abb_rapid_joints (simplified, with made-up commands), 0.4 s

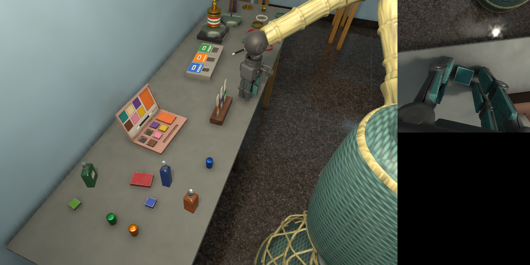R joints 136 44 44 121 -66 -67 63, 618 -200 26, -1 -1 -100, 7 100 -1, 44. Torso joints 423. Camera 150 632 795, 45 -50 -74, -74 -67 0
MoveAbsJ [136.2,43.8,43.8,121.1,-66.3,-66.9,63.1], v10, fine, tool0;
g_MoveTo 43.6;
Set_torso [423.3];

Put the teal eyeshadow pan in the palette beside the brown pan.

MoveAbsJ [136.2,43.8,43.8,121.1,-66.3,-66.8,63.0], v10, fine, tool0;
g_MoveTo 22.6;
